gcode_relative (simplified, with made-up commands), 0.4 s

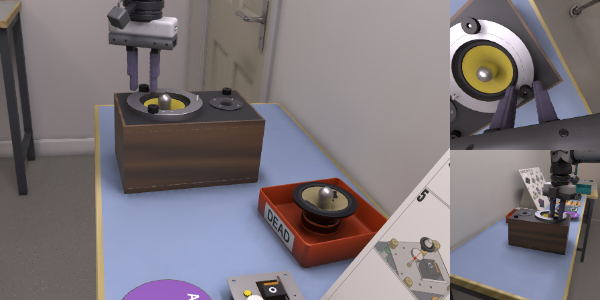R 612 5 153, 1 -1 -100, -81 59 -1, 25. Base. Camera 303 -763 433, 49 75 -44, 86 -51 8

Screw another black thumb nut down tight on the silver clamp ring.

G91 G1 X0.0 Y0.0 Z0.0 A0.0 B0.0 C0.3 S0.3
